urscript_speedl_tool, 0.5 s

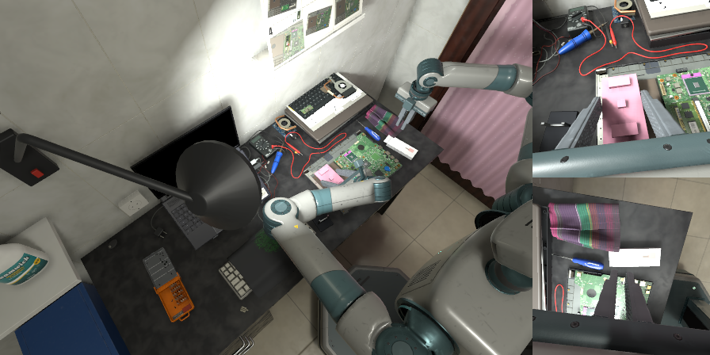R 478 988 748, 0 100 0, 64 0 -77, 13. L 201 1081 569, -43 71 55, 79 0 61, 69. Base. Camera 1131, -5 88 47, 100 5 0

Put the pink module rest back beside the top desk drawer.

speedl(in_tool([0.000, 0.000, 0.000, 0.00, 0.00, 0.00]), a=5) # right
rq_move(228) # right
speedl(in_tool([0.058, -0.254, -0.078, 0.00, 0.00, 0.00]), a=5) # left
rq_move(137) # left
set_base([0.000, 0.000, 0.000])
